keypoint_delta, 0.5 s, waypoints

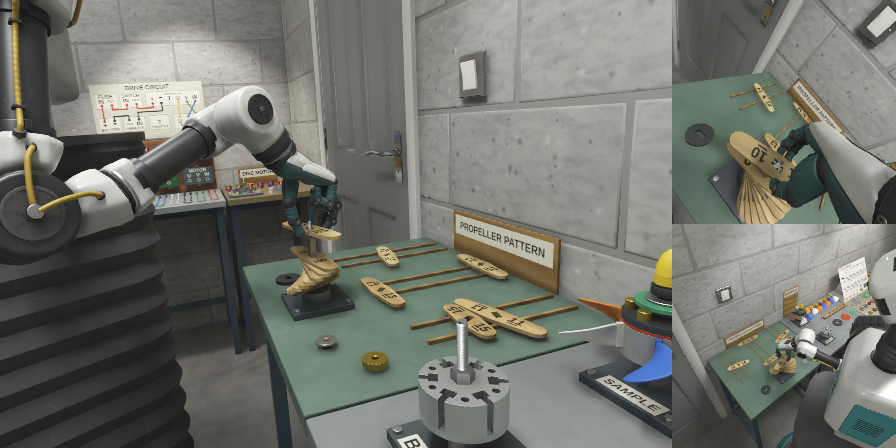R -54 175 754, 2 100 1, 80 -2 61, 32, tips 15 22 124, 24 70 125, 6 69 125, -10 43 56, -22 42 50. Base. Camera 322, -2 22 97, 100 7 0

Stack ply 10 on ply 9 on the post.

R500527500513499509489500491t501518496i499491498m500492498r500500500l500500500 B500500500
